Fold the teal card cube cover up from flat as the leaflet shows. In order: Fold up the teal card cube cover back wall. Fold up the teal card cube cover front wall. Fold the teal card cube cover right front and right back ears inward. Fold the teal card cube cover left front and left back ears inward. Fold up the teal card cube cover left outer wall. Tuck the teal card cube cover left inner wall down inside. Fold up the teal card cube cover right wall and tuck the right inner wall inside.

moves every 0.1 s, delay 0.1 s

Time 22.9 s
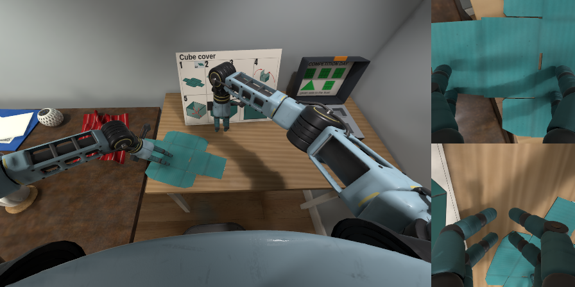C558 R506632355501599486508486401013t519485631i519515631m481515631r481485631e558575307 L435646327508597523596498473112t519571628i519429628m481429628r481572627e382569261 E496558

L524504494498494503500
R501504500499500500500 L537505491495491504500
R501509501497500500500 L546505489494489505500e525516532
R501515502496500500500 L551505488493488505500r500496502
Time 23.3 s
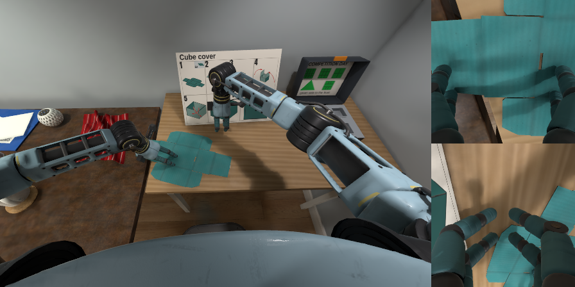C558 R506632355501599486508486401013t519485631i519515631m481515631r481485631e558575308 L442646326506598519598498479112t519571628i519429628m481429628r481572628e384571264 E496558

R501519503495500500500 L552505487493488505500
R500521503495500500500 L553505487493487505500
R500522503495500500500 L553505487492487504500
R501521502496500500500 L554506487492487504500
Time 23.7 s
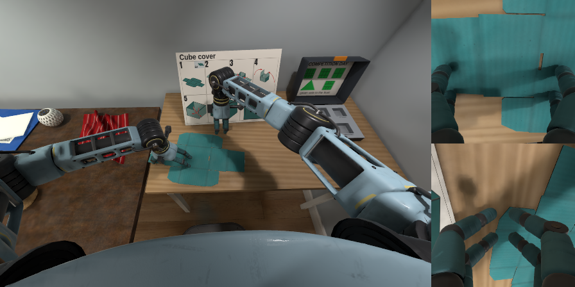C558 R506638356502598480507480402013t519485631i519515631m481515631r481485631e553575307 L458646322501599511600499492112t519571628i519429628m481427627r481571628e393576274 E496558

R501519501 L553506488492488504500m500502501
R502517500 L548506489494490505500
R502514499 L539505491495492504500
R501509499 L526506493497494504500r500499501
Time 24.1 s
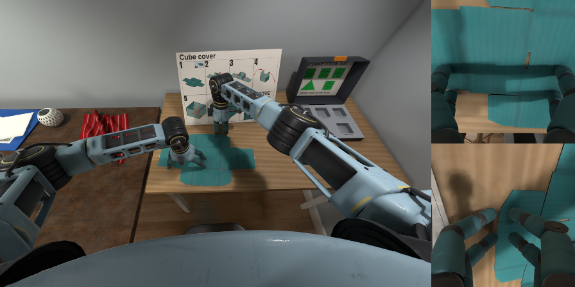C558 R506644357502597477508477403013t519485631i519515631m481515631r481485631e545574306 L473646319500600502600500504112t519571628i519429628m481429628r481570629e404581283 E496558

L514506495
hold
Rr500499501 Lt500499500r500500501
Rt500498501 L502506498500500503500r500501500
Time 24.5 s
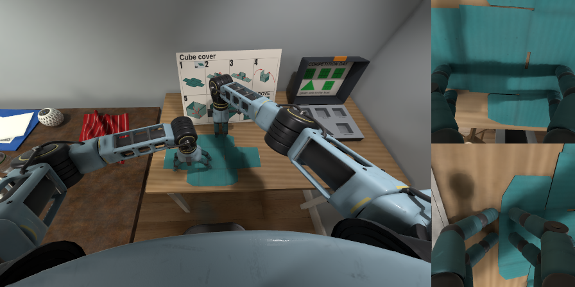C558 R506645358502598478508478403011t519487630i519515631m481515631r481486630e544574306 L477646318500600500600500508112t519571628i519429628m481429628r481569630e409582286 E496558

hold
Rt500497501
Rt500496502r500497502 L502505498t500503499i500497498m500497498r500505497
R501499498 L502501498t500504498i500496498r500506496
R500493498 L502496499t500504498i500496498r500507496
R496489497499503500500t500495502 L500490500500501503500i500497498r500505497
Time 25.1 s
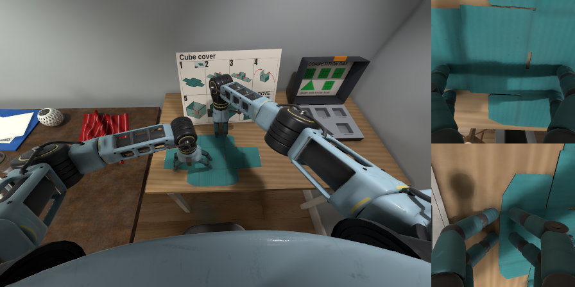C558 R506645358502598478508478403011t519487630i519515631m481515631r481486631e544574306 L478647318500600500600500508112t519573627i519427627m481427627r481572628e409582285 E496558

R491488497500505500500 L497485500i500499500
R492494496t500500499r500500499 L487487501500503502500r500500499
R494503496t500502499r500501499 L478494502500504501500t500499500i500501500r500498501
R498510497 L480504502i500501500
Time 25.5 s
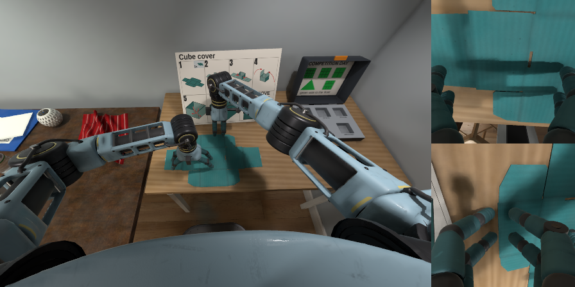C558 R503642356501597478504478403016t519483632i519515631m481515631r481484632e544574305 L476643317498600500600502507112t519575626i519424626m481426626r481576625e408581285 E496558

R500512498t500502500 L487511501
R501509498 L495514500
L499514500
L500510500
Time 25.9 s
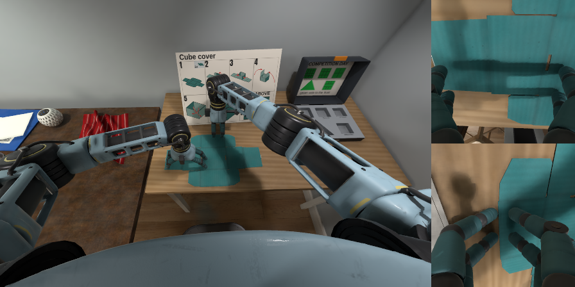C558 R503644357501597478503478403012t519486631i519515631m481515631r481486631e542574305 L471646318497600500600503504112t519574626i519426626m481426626r481574626e406580283 E496558

Rt500498500 L500507500t500501500i500501501m500501501
Lt500497502i500507503m500506503r500493503
Rt500498501r500498501 L501505500500500502500t500495503i500509504m500508504r500491505
Rr500498501 Lt500494503m500508504r500490505
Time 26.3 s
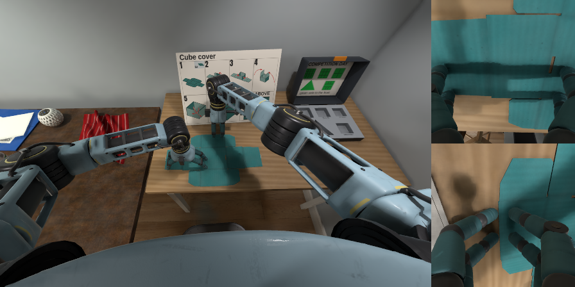C558 R503645357501598478503478402012t519486630i519515631m481515631r481486630e541574306 L471647319499600500600501504112t518575626i519426627m481426627r481575625e405581284 E496558

Lt500495502i500506503m500507503r500492504
Rr500498501 Lt500497501i500502501m500503501r500495502
R503503494t500498501 Lt500498501i500501500m500502500r500496502
R505502490499499500500r500497501 Li500501500m500501500r500497502
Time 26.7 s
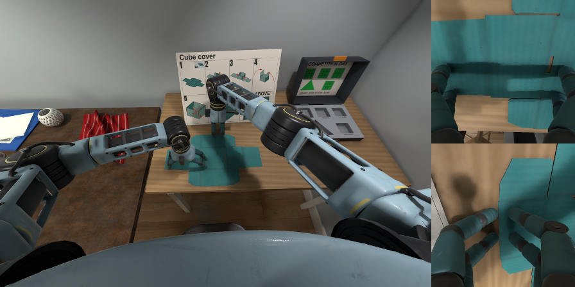C558 R503645357501598479503479402012t519486630i519515631m481515631r481486631e541574306 L471647319499600500600501504112t518574626i519429628m481428628r481574626e405581284 E496558

R505502487t500497502 L500505499t500497502i500502501m500502501r500495502
R505502486 Lt500495503i500505503m500506503r500492504
R503502489
R502502492t500499501r500500501 Lt500496502i500504502m500504502r500494503
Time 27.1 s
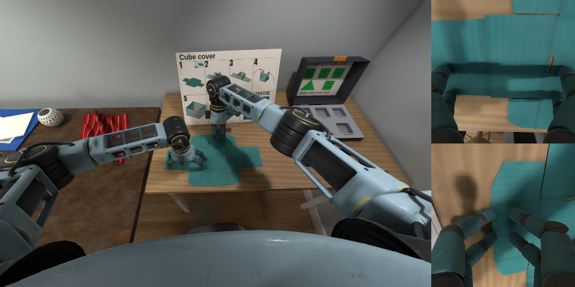C558 R503644354502598479504479402015t518483632i519515631m481515631r481484631e548576306 L471647319499600500600501504112t518574627i519429628m481428628r481574626e405581284 E496558

R502501494t500501500r500502500 Lt500497501i500502501m500502501r500495502
R502498496t500502499 Lt500498501i500501500m500501500r500496502
R502493496t500504499r500505498 Li500500499m500501500r500497502
R502487495 Lt500499501m500499500r500498501
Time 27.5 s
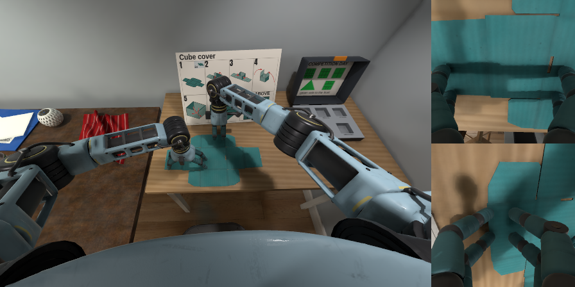C558 R504644353502598479504479402017t518481632i519515631m481515631r481481633e550577306 L471647319499600500600501503112t518574626i519428628m481428627r481574626e405581283 E496558

R501478492t500505499r500507498
R501472488t500506498 Li500499500
R501468481t500507498r500508497 Lr500498501
R501469474t500508498r500509497e525504498
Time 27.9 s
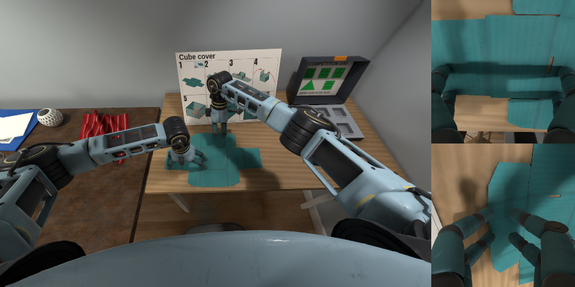C558 R504637351501598479504479402017t519481632i519515631m481515631r481481632e554577306 L471647318499600500600501503112t518574626i519428627m481427627r481574626e405581283 E496558

R502475464501500501500t500508498r500509497e532511494 Lt501499500m500500499r500499501
R503484457504500502500r500509498e537517490
R503495452507500503500t500507498r500506499
R504505451508500504500r500498501 Lm500499500
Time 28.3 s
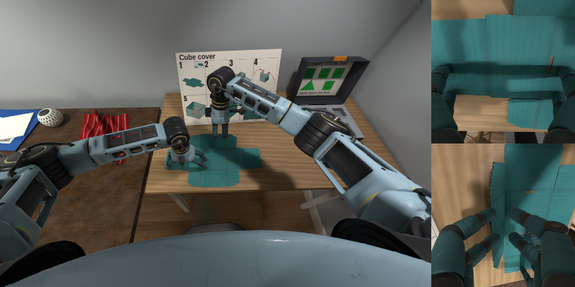C558 R504628342500599483504483401012t519486630i519515631m481515631r481489630e564579306 L471647319499600500600501503112t518575626i519428627m481428627r481575626e405581283 E496558

R504514455508500504500r500496501 Lt500496502i500503502m500503502r500495503
R504519462508500504500t499497502r500492502 Lt500495503i500506503m500506503r500492504
R503519471507501503500t499494503 Li500505502m500505502
R503514481506501502500t500488504i500502500m500502500r500495501 Lt500497502i500503501m500503501r500494502
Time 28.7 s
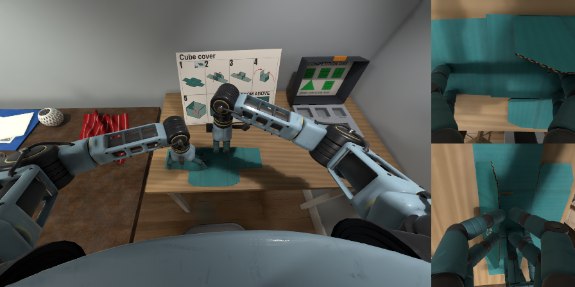C558 R505631329496600494505494400003t518495627i519515631m481515631r481487630e575584302 L471647319499600500600501503112t518574626i519428628m481428628r481574626e405581284 E496558

R503499496506501503500t500486504 Lt500497501i500501500m500501501r500496502
R504485510507500504500t501482504i500504500m500504500r500497500 Lt500498500r500497501
R505478516508500505500t501482504 L501502499t500499500i500499500m500499500r500498501
R505480511509500505500t501483504r500498500 L502498499500498502500t500502499i500496498m500496498r500501499
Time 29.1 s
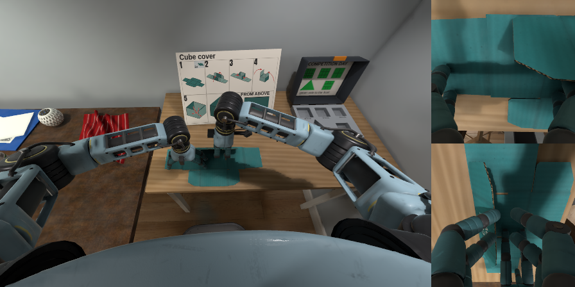C558 R505630328493600501504501400014t518487629i519517631m481518631r481483631e579586299 L471647319499600500600501503112t518574626i519428627m481428628r481575626e405581284 E496558

R503489491510500501500t501487503 L502493500t500503498i500494496m500494496r500503498
R501496469511501497500t500498501r500500501 L501489503t500503498i500495497
R499502448512501494500t500508498i500495499m500495499r500505499 L500487511t500502499r500503498
R498507437511501493500t500508498i500498500m500498500r500502500 L499490521r500501499
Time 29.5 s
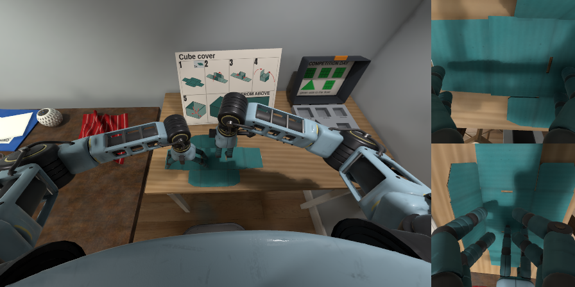C558 R506627324492599512504512401028t519474633i519519631m481519631r481482631e583585297 L471645319498600500600502505112t518577624i519423625m481423624r481577624e405580283 E496558

R499513438510500494500i500498500m500498500r500503499e497508495 L499495529
R500520445508500496500t500505498i500494498m500494498r500507497e497501500 L499501532
R501530453507500497500t500501500i500499500m500499500r500502500e498499501 L500506525
R501538460505500499500t500503499i500495498m500495498r500505498e498505497 L500511515
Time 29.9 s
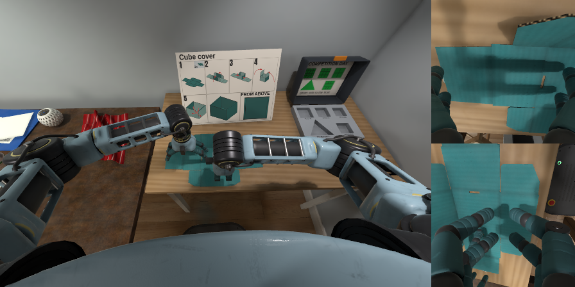C558 R506631306498597524504524403015t519483630i519514630m481514630r481487630e582587296 L471644328497600500600503505112t518578624i519422624m481422624r481577624e408579286 E496558

R501536472503500500500t500500501i500503501m500503501r500496501 L500513506
R501529484502500500500t500501500i500498500m500498500r500501500 L499514502
R501521493t500498501i500503502m500503502r500496502 L500510500
R501516497t500500501i500503501m500503501r500496501
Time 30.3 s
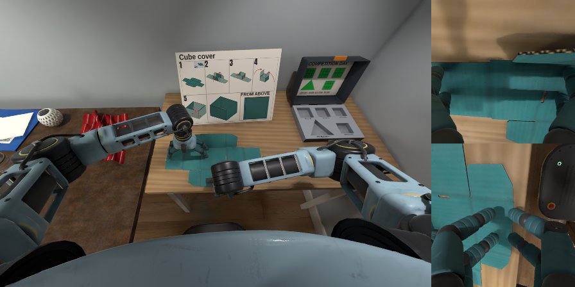C558 R506642298499596528504528404014t519483630i519514630m481514630r481487630e582589295 L471647331498600500600502505112t518578624i519422624m481422624r481578623e410580287 E496558

R500511499m500503501
Lt500498501r500499501
hold
Lr500499502
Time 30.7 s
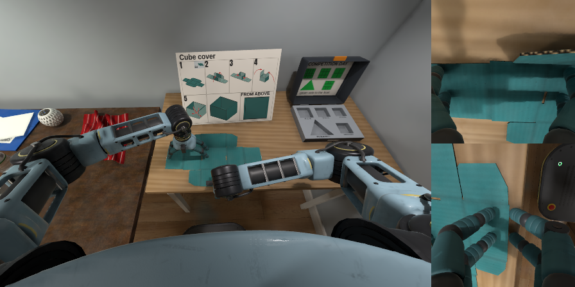C558 R506645298499596528505528404015t519483631i519515630m481515630r481483631e582590295 L471648331499600501600501505112t518579623i519422624m481422624r481579623e410580287 E496558

Ri500503501m500503501 Lt501498501
Lr500498502
Ri500504502
R500502504500501500500m500504502
R500502507500502500500i500505502 Lt500498501
R500502511m500505502 Li500501500m500501501
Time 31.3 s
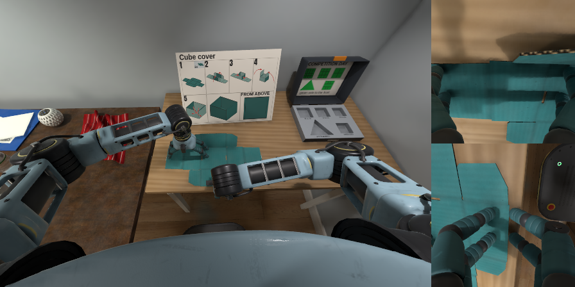C558 R506645298499596527504527404016t519483631i519515630m481516631r481483631e582590295 L471648331500600500600500505112t519578624i519422624m481422624r481579624e410580288 E496558

R500503513 Lr500497501
R501502511
R501500507 Lt500498502
R501498505
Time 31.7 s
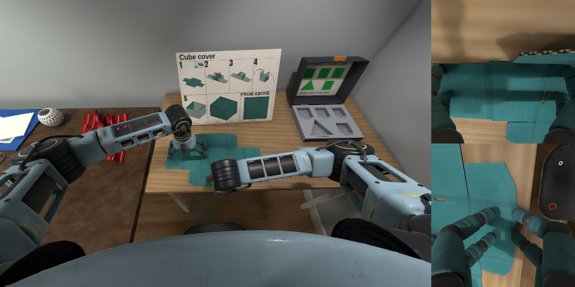C558 R506644301499596527503527404019t519483631i519519631m481519631r481483631e582590295 L471648331499600500600501505112t519578624i519422624m481422624r481578624e410580288 E496558

R501496504i500500501m500500501 Lt500497502
R501491503m500499500
R501486503t500499500i500499500r500499500
R501478506i500498499
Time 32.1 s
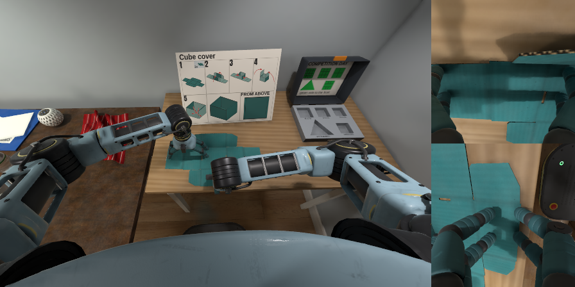C558 R506643302499596527503527404022t519483631i519521633m481521633r481483631e582589295 L471647331500600501600500505112t518578624i519422624m481422624r481578624e410580287 E496558

R500472511501500500500t500496500i500500499m500500499r500497500 Lr500497502
R500467519503500500500m500500498r500497500
R500467525506500500500t500496500i500502499m500502499r500496500
R499471530510500500500 Lm500502501
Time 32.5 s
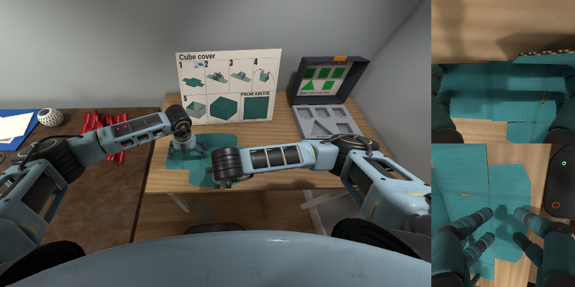C558 R506634305499596529503529404025t519479631i519521632m481521631r481480631e582586297 L471648331500600501600500505112t518578624i519422624m481422624r481578624e410580287 E496558

R499476534513500500500t500496499i500503499m500503500r500496500
R499484537515500500500t500497500
R500491539516500500500t500496500i500504500m500504500r500496500
R500499537515500500500 Lr500496502
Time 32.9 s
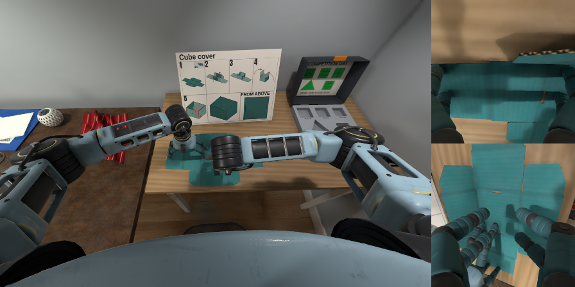C558 R506627316499591541503541409032t519475631i519524631m481524631r481476631e582582300 L471648331500600501600500505112t518578624i519422624m481422624r481578624e410580287 E496558

R500504532512500500500t500495500i500506500m500506500r500494500
R500508524508500501500
R500509516t500495500i500505500m500505500r500495500 Lt501497501
R501510509t500495500i500506500m500506500r500494500 Lm500502500
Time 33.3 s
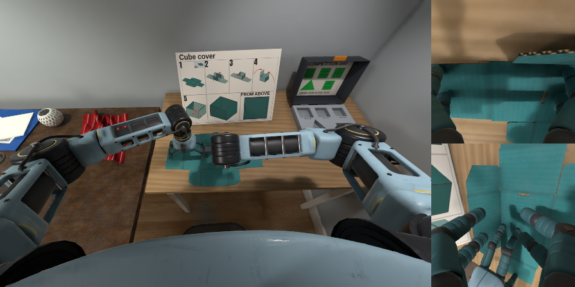C558 R505628327499586552503552414042t519470631i519529631m481529631r481471631e582581301 L471648331500600501600500505112t518578624i519422624m481422624r481578624e410580287 E496558

R501508503499500500500t500495500i500506500m500506500r500494500
R501505501498500500500t500493500i500507500m500507500r500493500 Lt500497501
R502501501497500500500 Lt500498500m500501500r500497501
R504498501496500501500t500492500i500508500m500508500r500492500 Lt500497502i500505503m500504503r500494503
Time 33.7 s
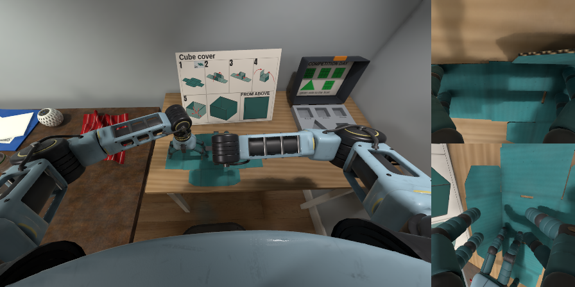C558 R505630328499586551502551414056t519463631i519536631m481536631r481464631e582581300 L471648331499600500600500505112t519578623i519422624m481423623r481578624e410580287 E496558

R507496501495500502500t500495500i500506500m500506500r500494500 Lt500496503i500508504m500507504r500492504
R510496500494500503500t500492500i500509500m500509500r500491500
R512496501494500503500t500495500i500506500m500506500r500494500
R514497502493500503500t500492500i500509500m500509500r500491500 Lt500495503i500506503
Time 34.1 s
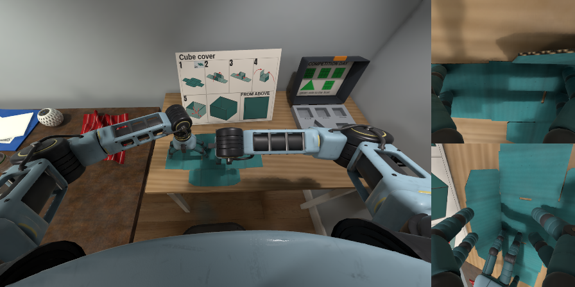C558 R508629328497588547501547412073t519455631i519544631m481544631r481456631e585580300 L471647331499600500600501505112t519577624i519425625m481425625r481577624e410580287 E496558

R514497503493500503500i500506500m500506500r500494500e517491495
R515498503493500503500t500492500i500509500m500509500r500491500e518490495 Lt500496502i500504502m500504502
R516498504494499503500 Li500502501m500502501r500495503
R517499505494499503500t500492500i500508500m500508500r500492500 Lt500498501i500501500m500501500r500496502
